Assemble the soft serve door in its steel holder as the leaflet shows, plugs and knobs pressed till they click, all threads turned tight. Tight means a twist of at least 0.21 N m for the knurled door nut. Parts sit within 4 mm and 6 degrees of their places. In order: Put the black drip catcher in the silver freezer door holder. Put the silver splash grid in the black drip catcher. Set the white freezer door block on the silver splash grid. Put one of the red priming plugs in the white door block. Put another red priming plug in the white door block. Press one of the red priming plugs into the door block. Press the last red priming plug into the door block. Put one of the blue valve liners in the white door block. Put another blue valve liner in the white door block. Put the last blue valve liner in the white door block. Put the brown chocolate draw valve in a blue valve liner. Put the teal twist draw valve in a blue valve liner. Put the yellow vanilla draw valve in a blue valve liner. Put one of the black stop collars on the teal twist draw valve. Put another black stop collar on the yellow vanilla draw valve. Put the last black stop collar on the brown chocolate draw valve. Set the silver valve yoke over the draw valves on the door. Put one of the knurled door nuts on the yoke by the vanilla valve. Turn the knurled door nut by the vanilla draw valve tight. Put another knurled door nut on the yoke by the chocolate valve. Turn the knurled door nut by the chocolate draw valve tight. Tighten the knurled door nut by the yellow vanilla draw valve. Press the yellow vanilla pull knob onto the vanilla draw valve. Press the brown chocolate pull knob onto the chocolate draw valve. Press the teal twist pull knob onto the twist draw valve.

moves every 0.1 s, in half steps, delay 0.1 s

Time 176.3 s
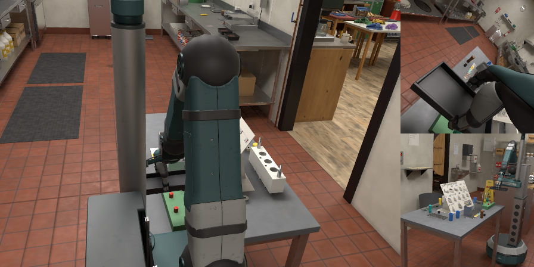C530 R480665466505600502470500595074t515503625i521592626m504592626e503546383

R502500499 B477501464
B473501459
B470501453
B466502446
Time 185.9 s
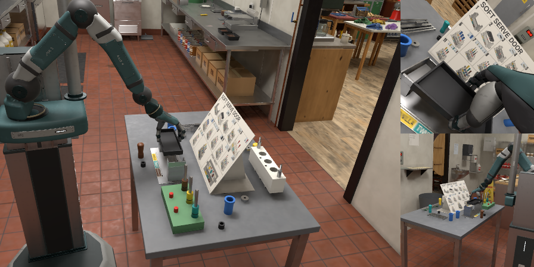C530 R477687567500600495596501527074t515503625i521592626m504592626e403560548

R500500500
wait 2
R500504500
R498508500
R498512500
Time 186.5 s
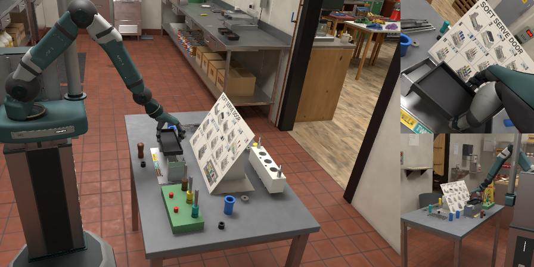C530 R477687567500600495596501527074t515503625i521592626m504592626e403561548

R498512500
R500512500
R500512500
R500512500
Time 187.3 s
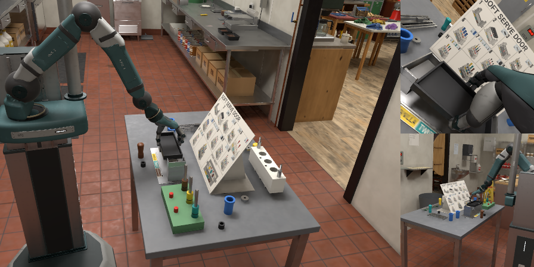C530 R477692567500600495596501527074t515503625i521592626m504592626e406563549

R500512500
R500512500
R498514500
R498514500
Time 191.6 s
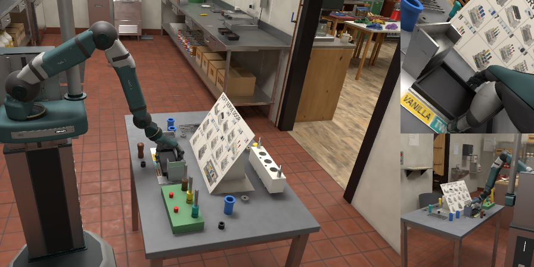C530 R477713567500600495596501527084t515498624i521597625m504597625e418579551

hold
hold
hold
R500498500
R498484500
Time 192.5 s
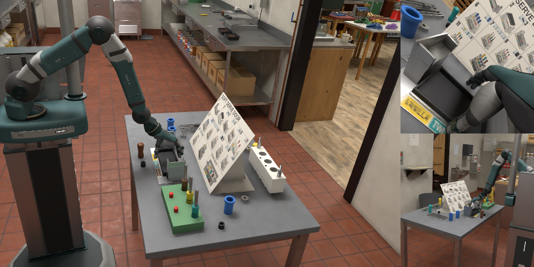C530 R475706568501600496596501528083t515498625i521597626m504597625e414572551

R437404542500488500500t500513500i500489500m500488500
R442412537500488500500t500513500i500489500m500488500
R450426534500490502500t500511500i500489500m500488500
R465450526500492502500t500509500i500489500m500488500
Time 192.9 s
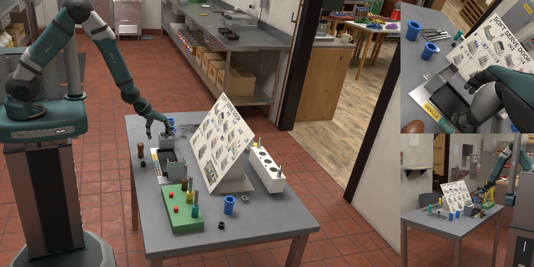C530 R463686576502600496593500535053t515514625i521582626m504581625e397556552

R480470517t500507500i500495500m500495500
R489488509t500502500i500494500m500496500
Ri500498500m500499500
Rt500505499i500494499m500496499
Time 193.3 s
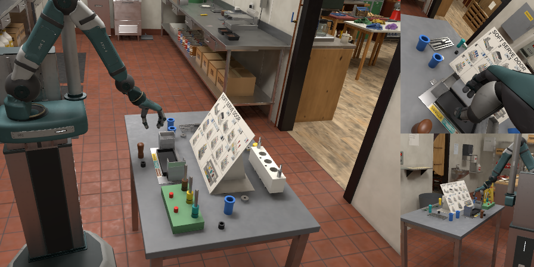C530 R458678579501600496592500539035t515523625i521573626m504571625e388551551

Rt500501500i500498500m500499500
Rt500508498i500493498m500497499
Rt500499500i500501500m500501500 B495500499
Rt500499500 B487500498
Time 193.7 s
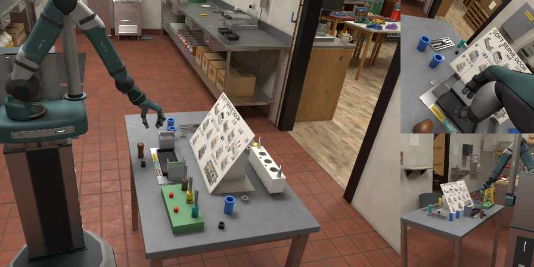C530 R457678579501600496592500539028t515525624i521568625m504568625e388551551

Ri500503501 B477500497
B468500496
B459500494
R500500500 B452500493
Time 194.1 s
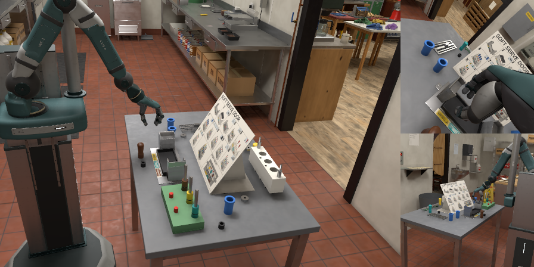C530 R454678587501600496592500538030t515525624i521569625m504569625e385551559

B445501492
B439501492
B435501493
B432500493
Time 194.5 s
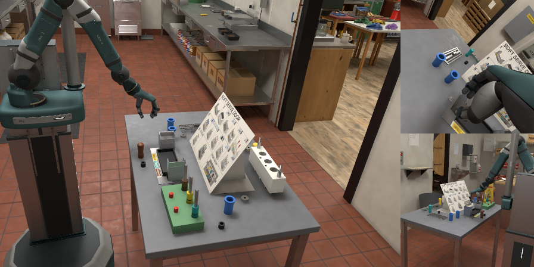C530 R447678605501600496593500536030t515525624i521569625m504569625e377551579

B429501492
B429501491
B430501493
B432500494
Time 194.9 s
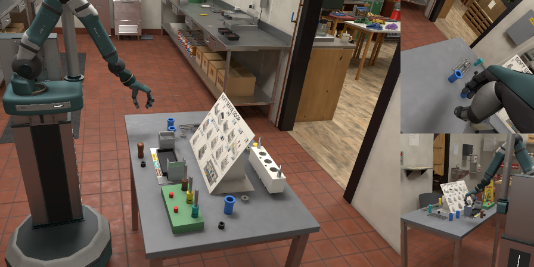C530 R438678631501600496594500534030t515525624i521569625m504569625e368551606

B435500493
B440500492
R500502498500498500500 B446500493
B453500494
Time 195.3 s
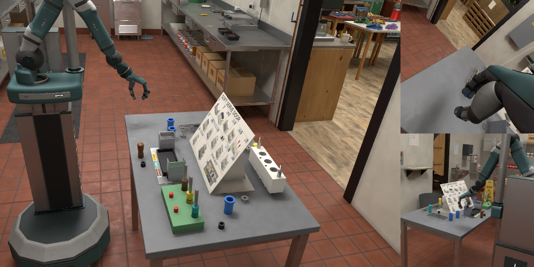C530 R430678655501600496595500532030t515525624i521569625m504569625e359551632

R500502498500500500500 B460500495
B469500496
B478500497
R502502498 B488500498
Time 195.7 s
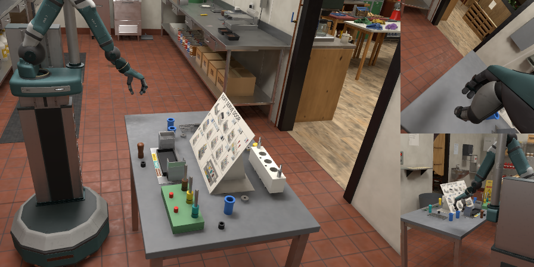C530 R426678670501600495595500531030t515525624i521569625m504569625e354551648

B495500498
B496500495
B492500489
B487500481
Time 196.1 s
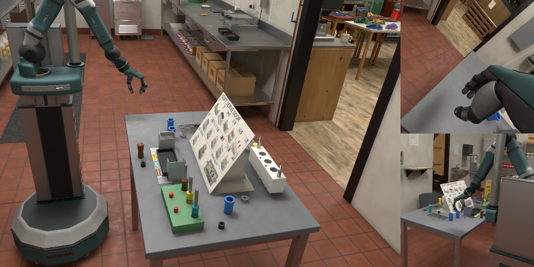C530 R425678672501600496595500530030t515525624i521569625m504569625e353551651

B483501474
B478501466
R499502498 B474501461
B470501455
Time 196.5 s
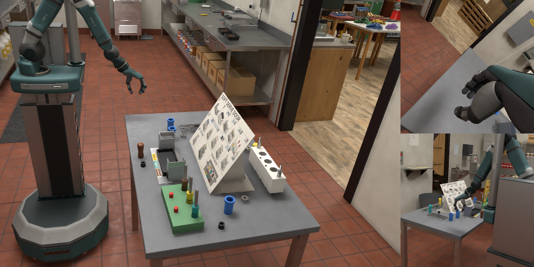C530 R425678670501600496597500523030t515525624i521569625m504569625e351551654

B466502448
R499502498 B462502442
B458503438
B455503434
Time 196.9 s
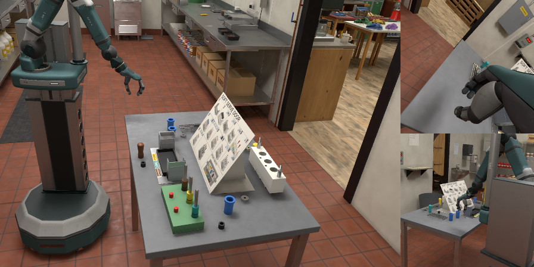C530 R423678666500600496600500508030t515525624i521569625m504569625e348551662

B452503430
B450504426
B448504421
B447504420
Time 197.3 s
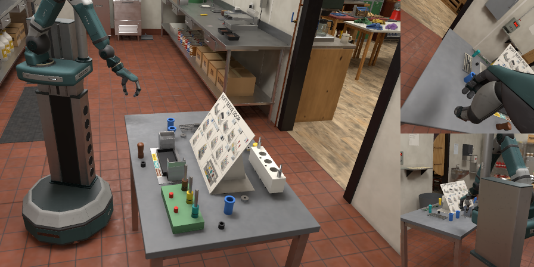C530 R419678662499600496599500487030t515525624i521569625m504569625e345551673

B445504418
R500502497 B443505416
B442505415
R500502500 B443505415
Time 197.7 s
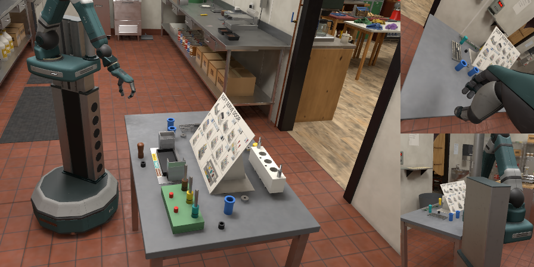C530 R414678658498600496593500463030t515525624i521569625m504569625e345551686

B443505415
B443505416
B444505417
B445505419
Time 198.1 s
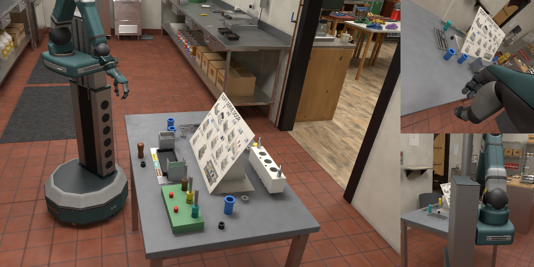C530 R408678655497600497581500441030t515525624i521569625m504569625e348551700

B447505422
B449504425
B451504428
B454504432
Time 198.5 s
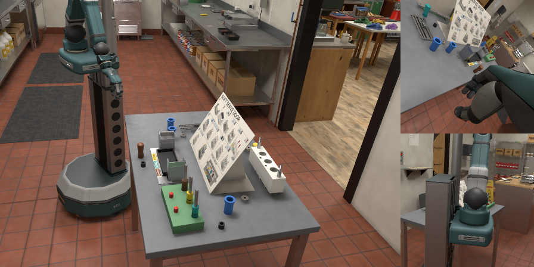C530 R401678654496600497564500423030t515525624i521569625m504569625e354551712

B457504435
B460503442
B463503448
B467502454
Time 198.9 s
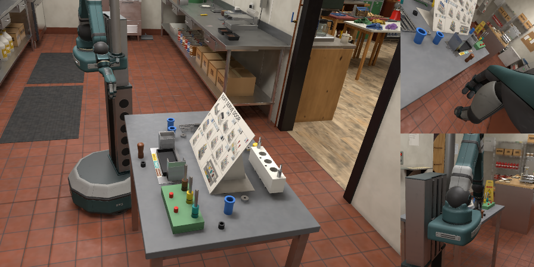C530 R396678654496600498548500412030t515525624i521569625m504569625e361551720

R500502500 B471502460
B476502467
B480501474
R500502500 B485501481
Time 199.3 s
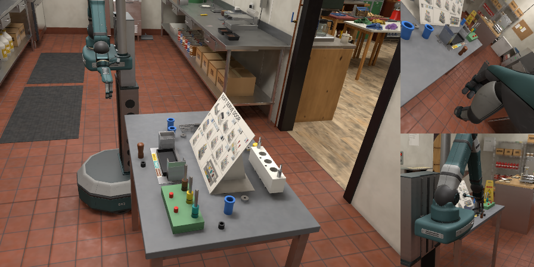C530 R392678655496600499535500406030t515525624i521569625m504569625e367551725

B489501486
R500502500 B493501491
B496501496
B493501498
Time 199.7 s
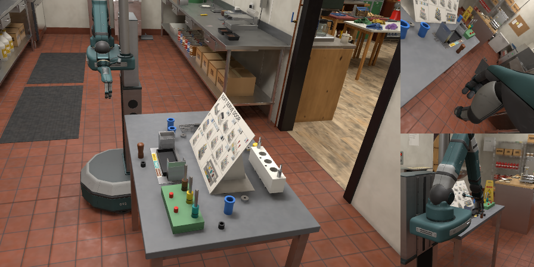C530 R392678655496600499531500405030t515525624i521569625m504569625e370551727

B485501498
B473501500
B463500505
B454500509
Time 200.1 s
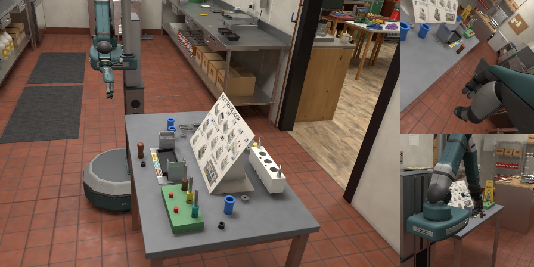C530 R396678657496600499529500404030t515525624i521569625m504569625e375551729

B446500508
B439499508
B435499508
B432499506
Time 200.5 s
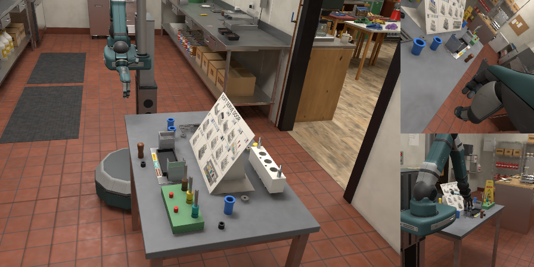C530 R418678662496600499529500404030t515525624i521569625m504569625e397551734

B430498505
B431498505
B433498502
B437498500
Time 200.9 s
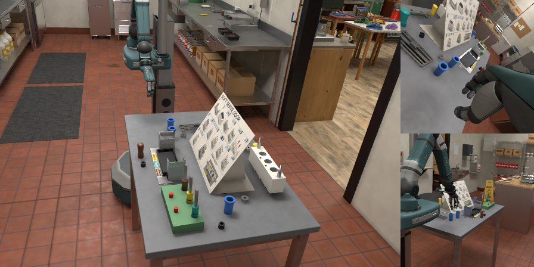C530 R447678670496600499530500405030t515525624i521569625m504569625e426551742

B442498499
B449499498
B457499497
B467499498
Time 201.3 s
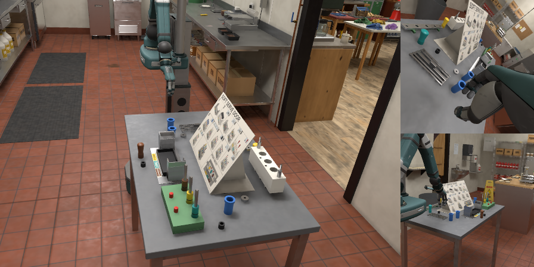C530 R471678677495600499531500405030t515525624i521569625m504569625e450551749

B477499498
B488499498
hold
hold
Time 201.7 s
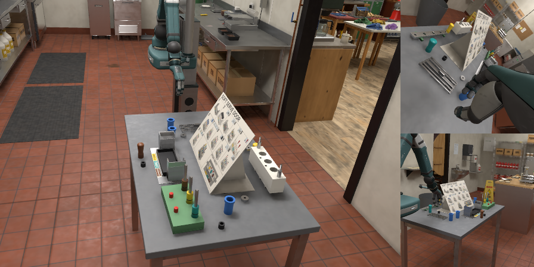C530 R481678680495600499530500405030t515525624i521569625m504569625e460551751

hold
hold
hold
hold
